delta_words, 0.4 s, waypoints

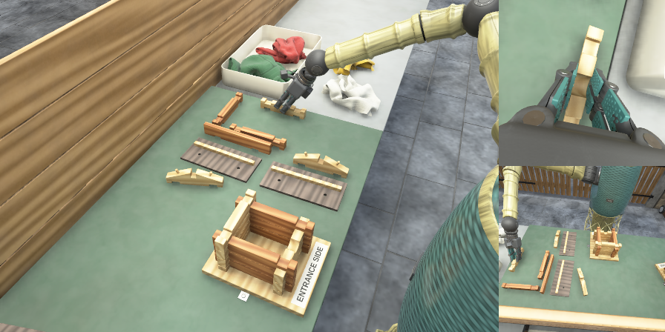R 122 845 1189, -45 87 20, 43 1 90, 24. Base. Camera 880, -1 70 71, 100 1 0

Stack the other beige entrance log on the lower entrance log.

R up 8 near 2 tipright 1 close 24 B500500500
